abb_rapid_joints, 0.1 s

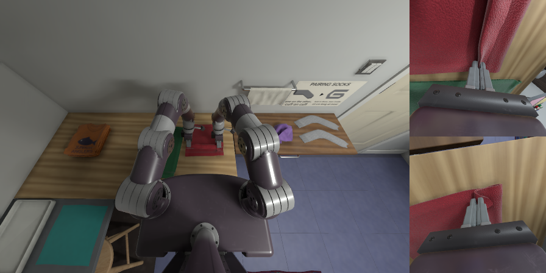R joints -15 59 29 68 0 43 -74, 414 -96 827, -32 -9 -94, -95 2 32, 5. L joints -13 75 -3 87 0 41 102, 420 108 824, -34 7 -94, -94 -1 34, 5. Torso joints 792. Base. Head 0 60. Camera 10 0 1654, 50 0 -87, 0 -100 0
T_ROB_R: MoveAbsJ [-15.0,59.0,28.9,68.0,-0.4,43.4,-74.2], vmax, fine, tool0;
T_ROB_R: g_MoveTo 4.5;
T_ROB_L: MoveAbsJ [-12.5,75.1,-3.3,87.4,0.4,40.8,102.1], vmax, fine, tool0;
T_ROB_L: g_MoveTo 4.6;
Set_torso [792.1];
Set_base [0.0,0.0,0.0];
Set_head [0.0,60.1];

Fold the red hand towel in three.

T_ROB_R: MoveAbsJ [-14.8,59.3,28.7,67.6,-0.5,43.7,-74.4], vmax, fine, tool0;
T_ROB_R: g_MoveTo 29.5;
T_ROB_L: MoveAbsJ [-12.5,75.3,-3.5,86.8,0.4,41.5,102.0], vmax, fine, tool0;
T_ROB_L: g_MoveTo 29.6;
Set_base [-0.1,0.0,0.0];
